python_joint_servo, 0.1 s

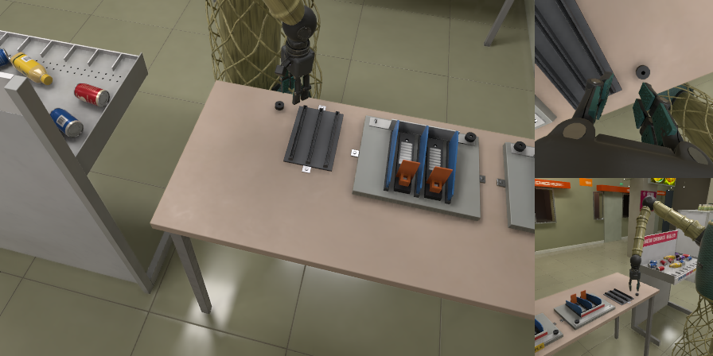R joints 126 34 16 126 -91 -32 -18, 561 -270 87, 0 0 -100, -100 -1 0, 45. Torso joints 799. Base. Camera 1289 -842 990, -47 31 -83, 54 84 1
arm.servo_j([2.193, 0.592, 0.280, 2.191, -1.592, -0.562, -0.318])
arm.gripper.move(0.045)
torso.move(0.799)
base.move(0.000, 0.000, 0.000)

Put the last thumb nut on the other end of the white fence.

arm.servo_j([2.194, 0.622, 0.219, 2.227, -1.690, -0.540, -0.454])
